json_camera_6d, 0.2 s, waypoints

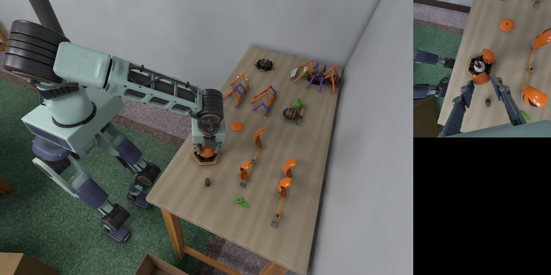R 2 38 835, -2 40 92, 100 -6 5, 48. Base. Camera 1569, 1 -65 -76
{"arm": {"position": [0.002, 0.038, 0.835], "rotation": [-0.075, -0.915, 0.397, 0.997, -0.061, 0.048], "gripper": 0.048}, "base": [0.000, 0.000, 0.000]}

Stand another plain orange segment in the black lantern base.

{"arm": {"position": [0.002, 0.041, 0.840], "rotation": [-0.075, -0.915, 0.396, 0.997, -0.061, 0.047], "gripper": 0.042}, "base": [0.000, 0.000, 0.000]}
